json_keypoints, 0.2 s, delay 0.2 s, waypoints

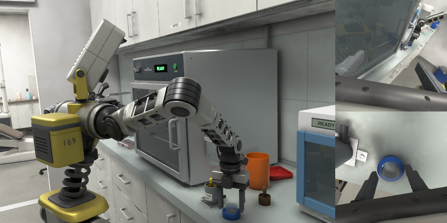R 262 -492 37, 0 0 -100, 23 -97 -1, 59. L 323 140 310, 26 -91 -33, -95 -29 5, 110. Base. Camera -531 -997 499, 71 69 -15, 69 -72 -6
{"right": {"points": [262.8, -492.8, 156.9, 253.4, -454.0, 37.1, 271.6, -530.4, 36.7]}, "left": {"points": [291.5, 248.4, 349.5, 261.2, 120.4, 313.2, 385.3, 158.7, 307.2]}, "base": [0.0, 0.0, 0.000]}

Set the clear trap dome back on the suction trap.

{"right": {"points": [261.7, -491.8, 160.9, 256.9, -468.9, 40.8, 268.0, -515.6, 41.0]}, "left": {"points": [290.6, 248.8, 349.5, 260.6, 120.7, 313.1, 384.6, 159.3, 307.3]}, "base": [-0.3, 0.0, 0.000]}
